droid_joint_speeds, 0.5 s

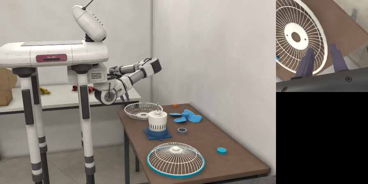R joints -14 110 -96 118 -78 98 -100, 428 353 93, 29 -26 -92, -70 60 -39, 32. Torso joints 628. Base. Camera 56 -1466 710, 24 93 -29, 97 -25 -1

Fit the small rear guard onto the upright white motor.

[-0.01, -0.02, -0.03, 0.00, -0.02, -0.01, 0.01, 0.71, 0.000, 0.000, 0.000, 0.000]
